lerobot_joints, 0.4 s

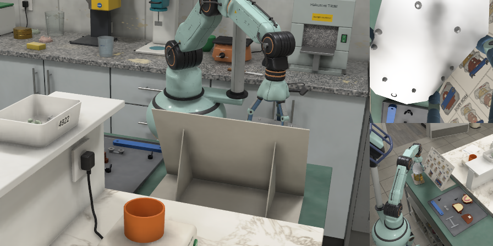R joints -45 37 67 -6 71 59, 426 423 170, -1 0 -100, 98 -22 -1, 122, tips 0 -79 147, 53 36 150, -52 36 150. Torso joints 271. Base. Camera 1974 621 741, -90 -27 -35, -30 95 3
{"j1.pos": -44.8, "j2.pos": 37.2, "j3.pos": 66.8, "j4.pos": -5.7, "j5.pos": 70.7, "j6.pos": 59.1, "grip.pos": 86, "thumb_x.pos": 0.0, "thumb_y.pos": -79.3, "thumb_z.pos": 146.8, "index_x.pos": 53.2, "index_y.pos": 35.8, "index_z.pos": 150.1, "middle_x.pos": -52.1, "middle_y.pos": 35.9, "middle_z.pos": 150.1, "t1.pos": 270.9, "forward.pos": 0.0, "left.pos": 0.0, "turn_left.pos": 0.0}

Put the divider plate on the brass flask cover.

{"j1.pos": -44.3, "j2.pos": 39.2, "j3.pos": 70.1, "j4.pos": -5.8, "j5.pos": 65.5, "j6.pos": 59.2, "grip.pos": 75, "thumb_x.pos": 0.0, "thumb_y.pos": -64.1, "thumb_z.pos": 150.2, "index_x.pos": 47.0, "index_y.pos": 26.9, "index_z.pos": 151.2, "middle_x.pos": -45.9, "middle_y.pos": 27.0, "middle_z.pos": 151.2, "t1.pos": 271.0, "forward.pos": 0.0, "left.pos": -0.1, "turn_left.pos": 0.0}
